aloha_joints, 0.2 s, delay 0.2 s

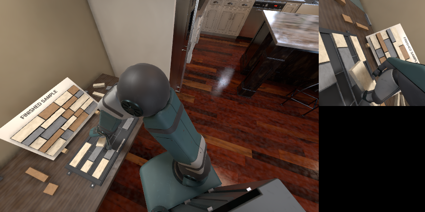R joints -48 23 129 -11 -25, 385 362 913, 25 -10 -96, 37 93 0, 23, tips 15 20 124, 14 71 125, 7 44 63. Torso joints 629. Base. Camera 10 149 1573, 57 -20 -80, -33 -94 0
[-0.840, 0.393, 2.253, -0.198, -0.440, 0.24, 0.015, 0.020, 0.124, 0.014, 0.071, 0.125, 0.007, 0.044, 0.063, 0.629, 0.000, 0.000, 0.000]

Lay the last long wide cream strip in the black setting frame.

[-0.637, 0.450, 2.161, -0.153, -0.383, 0.08, 0.016, 0.038, 0.120, 0.017, 0.053, 0.120, 0.007, 0.044, 0.063, 0.629, 0.000, 0.000, 0.000]
